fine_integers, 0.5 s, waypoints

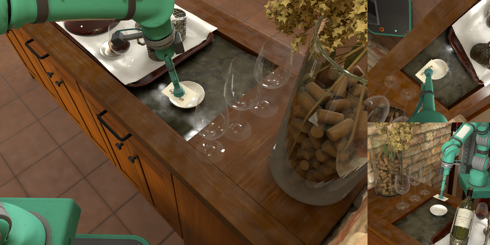R 444 -383 55, 13 -13 -98, 96 24 9, 0. Camera -121 -445 680, 59 6 -80, 3 -100 -5
44437,-38261,5464,18267,23305,-313,0

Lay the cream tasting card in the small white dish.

49341,-39796,1101,18771,23938,-79,0
